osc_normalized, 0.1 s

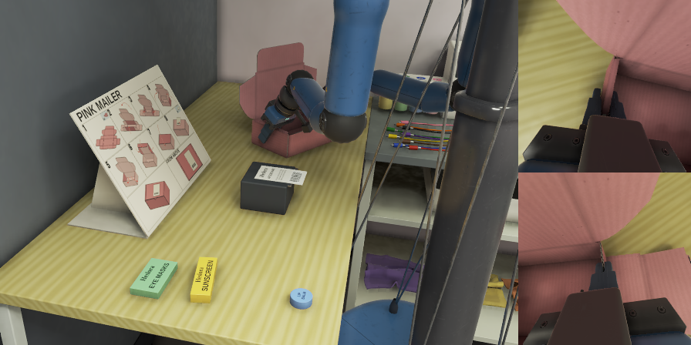R 554 -117 61, 70 15 -70, 22 -98 0, 2. L 511 107 39, 52 10 -85, 20 -98 1, 15. Base. Camera -668 978 617, 73 -53 -43, -57 -82 3

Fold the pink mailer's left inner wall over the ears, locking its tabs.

[0.000, 0.000, 0.000, 0.000, 0.000, 0.000, 1.00, -0.001, 0.002, -0.034, 0.000, 0.000, 0.000, 0.84, 0.000, 0.000, 0.000]
